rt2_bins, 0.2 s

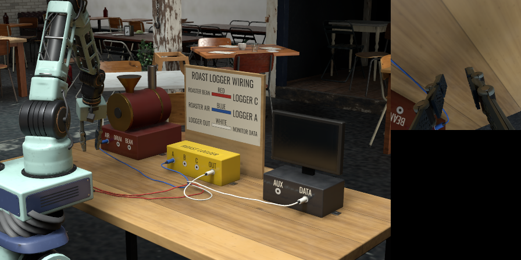R 404 318 109, 15 32 -94, -92 40 -1, 36. Base. Camera -808 -1355 680, 70 67 -25, 69 -73 -1

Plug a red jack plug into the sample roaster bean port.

0 106 103 124 126 129 170 189 128 128 128
